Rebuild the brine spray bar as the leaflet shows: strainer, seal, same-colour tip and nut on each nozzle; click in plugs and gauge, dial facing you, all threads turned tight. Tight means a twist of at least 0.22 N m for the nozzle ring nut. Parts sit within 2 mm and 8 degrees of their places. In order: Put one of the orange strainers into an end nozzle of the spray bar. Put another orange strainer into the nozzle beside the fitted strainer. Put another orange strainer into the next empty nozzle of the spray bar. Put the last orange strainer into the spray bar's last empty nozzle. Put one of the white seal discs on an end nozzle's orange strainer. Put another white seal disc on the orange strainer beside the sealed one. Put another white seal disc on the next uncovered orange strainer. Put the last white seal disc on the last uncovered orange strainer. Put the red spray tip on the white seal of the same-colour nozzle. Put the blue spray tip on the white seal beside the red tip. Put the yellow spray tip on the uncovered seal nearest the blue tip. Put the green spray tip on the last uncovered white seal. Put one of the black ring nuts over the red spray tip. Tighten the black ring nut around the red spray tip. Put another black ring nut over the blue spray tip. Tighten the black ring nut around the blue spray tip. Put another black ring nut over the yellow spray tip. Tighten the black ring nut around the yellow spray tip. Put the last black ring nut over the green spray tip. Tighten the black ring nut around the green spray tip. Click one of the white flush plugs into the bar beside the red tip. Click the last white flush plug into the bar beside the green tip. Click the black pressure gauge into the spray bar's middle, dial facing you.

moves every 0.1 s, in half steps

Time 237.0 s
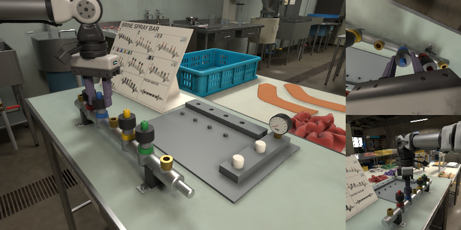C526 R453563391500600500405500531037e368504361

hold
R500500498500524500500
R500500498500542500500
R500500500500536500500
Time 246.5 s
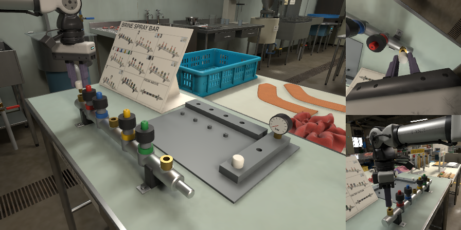C526 R431560418500600500401500514025e364498357

R500518498
R500518500
R500514500
R500514500
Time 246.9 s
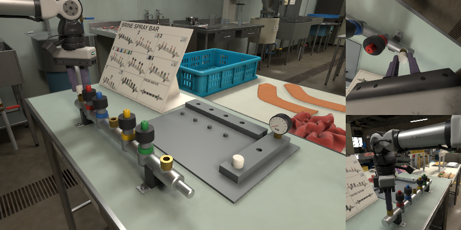C526 R431563418500600500401500514025e364499357

R500516500
R500520500
R500518500
R500516500
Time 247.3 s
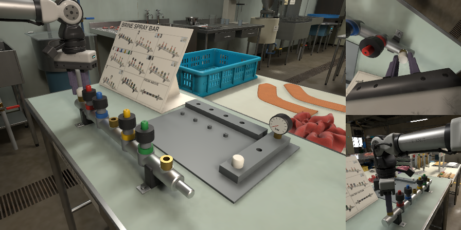C526 R431565418500600500401500514025e364501357

hold
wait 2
R500504500
R500496500
R500494500
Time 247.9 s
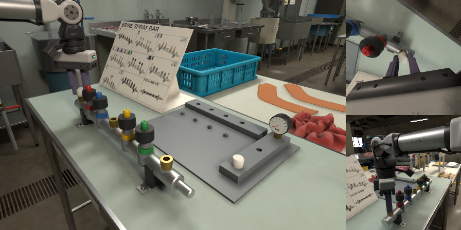C526 R431565418499600500401499514025e364500357

hold
R500492500
hold
hold
R500492500500500498518
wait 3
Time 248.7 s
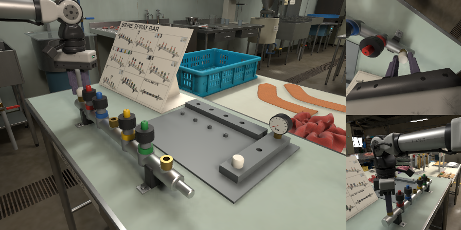C526 R431565418500600500401500514026e364500357

R500498498
hold
hold
hold
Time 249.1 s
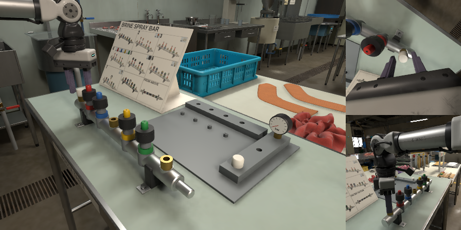C526 R431564418500600500401500514043e364500357

hold
R502476498
R507452495
R526434482
R551436469
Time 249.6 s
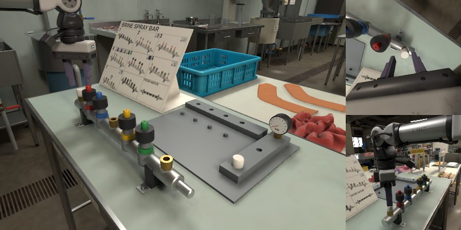C526 R433557417500600500401500514043e364496357

R577454453
R590476445
R597494439
R598502439
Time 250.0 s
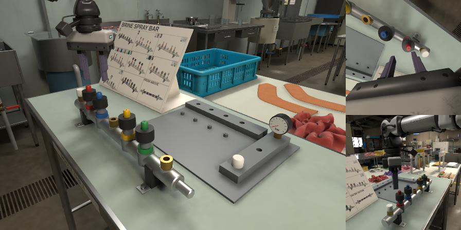C526 R450550406500600500401500514043e370491362

R599508437500498500500
R599512437
R598514439500500500500
R598516439
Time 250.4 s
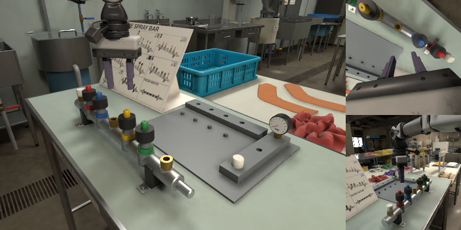C526 R470552394500600501401500513043e382490371

R598518439
R597518439
R597520439
R597522439
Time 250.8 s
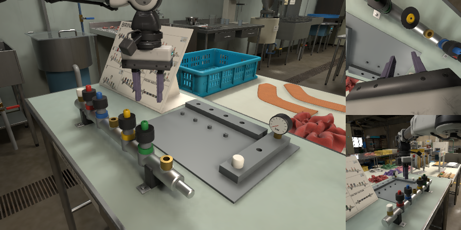C526 R489556381500600500401500514043e399490380

R597524439500500500500
R597526439
R598526439
R598526441
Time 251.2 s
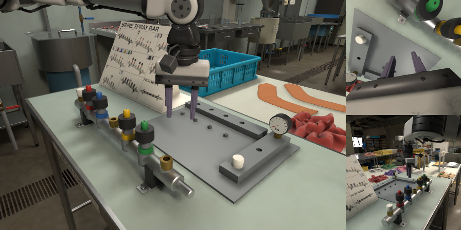C526 R509561369500600500401500513043e421492386

R597526439
R595526439
R594526441
R590528447
